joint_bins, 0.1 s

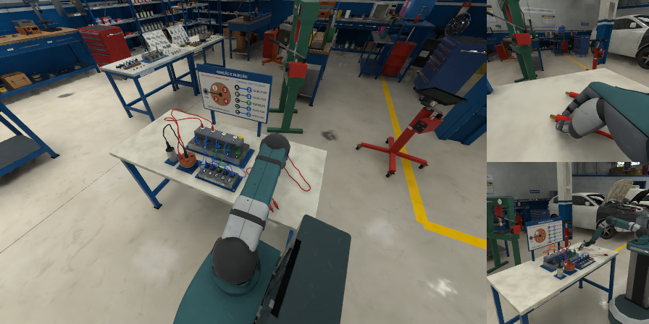R joints 83 69 79 -22 56, 188 -721 814, 55 -38 -75, -56 -83 0, 3, tips 16 34 124, 16 59 126, 7 44 67. Torso joints 673. Base. Head -61 46. Camera -21 103 1626, 34 -60 -72, -87 -49 0

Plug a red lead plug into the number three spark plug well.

128 127 129 128 128 0 128 131 127 128 125 127 128 129 127 128 128 128 128 128 128
